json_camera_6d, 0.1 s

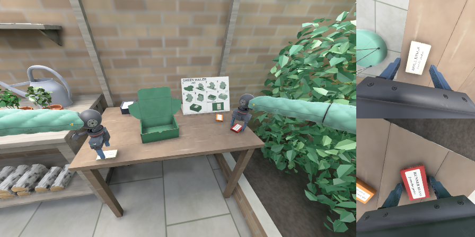R 429 59 901, 0 82 57, 68 42 -60, 71. L -398 173 679, -2 82 57, -17 -57 81, 76. Base. Head -9 34. Camera 1384, 0 -82 -57
{"right": {"position": [0.429, 0.059, 0.901], "rotation": [0.731, -0.388, 0.561, 0.682, 0.421, -0.598], "gripper": 0.071}, "left": {"position": [-0.398, 0.173, 0.679], "rotation": [-0.985, 0.082, -0.153, -0.172, -0.566, 0.806], "gripper": 0.076}, "base": [0.000, 0.000, 0.000], "head": [-0.149, 0.599]}

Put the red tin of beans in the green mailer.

{"right": {"position": [0.429, 0.064, 0.904], "rotation": [0.731, -0.388, 0.561, 0.682, 0.421, -0.598], "gripper": 0.070}, "left": {"position": [-0.398, 0.173, 0.678], "rotation": [-0.985, 0.082, -0.153, -0.172, -0.567, 0.806], "gripper": 0.076}, "base": [0.000, 0.000, 0.001], "head": [-0.148, 0.600]}
